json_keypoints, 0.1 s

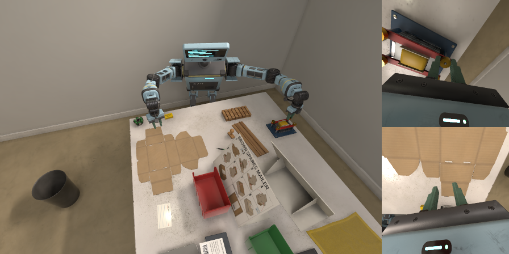R 680 -338 153, 1 0 -100, 52 -85 0, 34. L 536 650 78, 0 0 -100, -49 87 0, 25. Base. Camera 1523 -53 1107, -66 -4 -75, -2 100 -3
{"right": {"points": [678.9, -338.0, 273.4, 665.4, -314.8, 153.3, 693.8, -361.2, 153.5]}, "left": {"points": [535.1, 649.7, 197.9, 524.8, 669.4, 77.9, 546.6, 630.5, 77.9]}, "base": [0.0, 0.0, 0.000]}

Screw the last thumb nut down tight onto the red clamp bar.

{"right": {"points": [678.9, -338.1, 273.5, 665.4, -314.9, 153.4, 693.8, -361.3, 153.5]}, "left": {"points": [535.3, 649.5, 198.0, 521.3, 675.8, 78.0, 550.4, 623.9, 78.0]}, "base": [0.1, 0.0, 0.000]}
